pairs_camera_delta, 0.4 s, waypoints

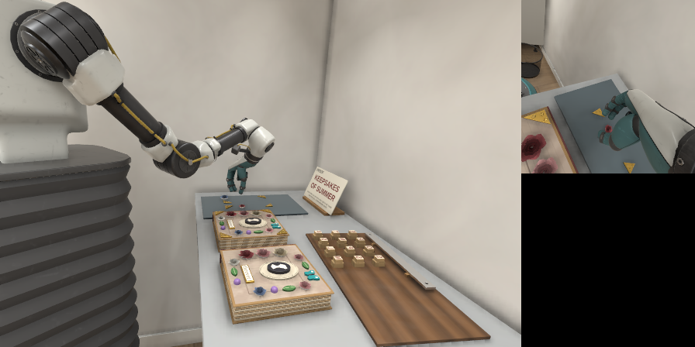R -89 60 1035, -6 97 22, -70 -20 69, 28, tips 15 26 124, 24 68 125, 6 69 125, -10 40 66, -21 39 59. Base. Camera 398, 5 -97 -23

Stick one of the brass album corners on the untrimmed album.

position x=-41 y=+18 z=+50 rotation rx=+0.5 ry=-5.1 rz=-1.8 grip=-5 thumb thumb_x=+0 thumb_y=+6 thumb_z=-1 index index_x=+0 index_y=-4 index_z=-1 middle middle_x=+0 middle_y=-3 middle_z=-1 ring ring_x=+0 ring_y=+0 ring_z=-1 little little_x=+0 little_y=+0 little_z=+0 | base forward=+0 left=+0 turn_left=+0.0
